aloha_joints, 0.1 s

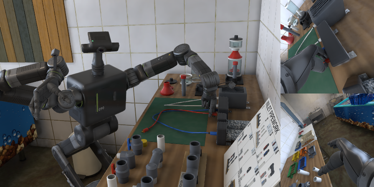R joints 37 117 20 139 -103 102 -19, 364 -414 306, 87 -10 -49, -16 -99 -7, 96, tips 15 -12 123, 21 106 124, 4 106 125, -13 107 122, -28 104 102. L joints 132 42 -129 84 -75 99 -25, 526 348 33, 11 -18 -98, 53 -82 21, 0, tips 6 -44 121, 25 -55 126, 6 -49 123, -10 -43 57, -22 -42 52. Torso joints 169. Base. Camera 1239 -805 669, -69 64 -35, 70 71 -7
[2.300, 0.730, -2.253, 1.471, -1.311, 1.734, -0.445, 0.00, 0.006, -0.044, 0.121, 0.025, -0.055, 0.126, 0.006, -0.049, 0.123, -0.010, -0.043, 0.057, -0.022, -0.042, 0.052, 0.650, 2.045, 0.348, 2.420, -1.790, 1.787, -0.331, 1.00, 0.015, -0.012, 0.123, 0.021, 0.106, 0.124, 0.004, 0.106, 0.125, -0.013, 0.107, 0.122, -0.028, 0.104, 0.102, 0.169, 0.000, 0.000, 0.000]

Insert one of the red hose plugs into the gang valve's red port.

[2.302, 0.729, -2.250, 1.454, -1.321, 1.732, -0.465, 0.19, 0.015, -0.027, 0.125, 0.024, -0.068, 0.126, 0.006, -0.066, 0.126, -0.010, -0.041, 0.062, -0.021, -0.040, 0.057, 0.648, 2.046, 0.349, 2.420, -1.790, 1.786, -0.330, 1.00, 0.015, -0.012, 0.123, 0.021, 0.106, 0.124, 0.004, 0.106, 0.125, -0.013, 0.107, 0.122, -0.028, 0.104, 0.102, 0.169, 0.000, 0.000, 0.000]
